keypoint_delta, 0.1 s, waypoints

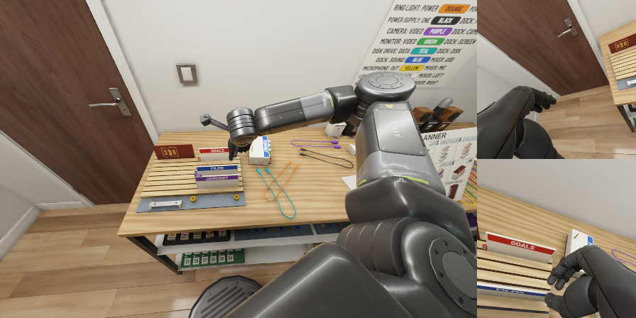R -17 418 431, -20 98 -2, 24 7 97, 10, tips 15 34 125, 23 59 125, 6 59 125, -10 40 66, -22 39 59. L -428 103 -20, 0 100 0, 49 0 -87, 96, tips 15 12 123, 21 -106 124, 4 -106 125, -13 -107 122, -28 -104 102. Base. Head -30 44. Camera 579, 1 71 70, 100 -2 0

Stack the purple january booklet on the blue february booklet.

R457509462533507531523498524t500500500i500500500m501500500r500500499l501500499 L500500500501499500501499500 B500500500 E496499
